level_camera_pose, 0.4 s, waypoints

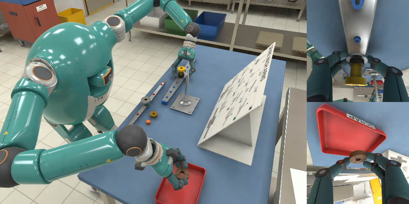R 65 582 346, 55 83 13, -7 -11 99, 32, tips 0 -26 145, 12 26 146, -12 20 145. L 123 639 936, -24 85 -47, 89 0 -46, 40, tips 0 28 145, 12 -29 146, -12 -28 146. Base. Camera 663, -2 66 76, 100 4 0
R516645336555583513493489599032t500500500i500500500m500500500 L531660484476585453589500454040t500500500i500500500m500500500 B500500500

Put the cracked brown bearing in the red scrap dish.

R516651334555583513493489599018t500506498i500493498 L531660484475585453589500454025t500470489i500525492m500524492
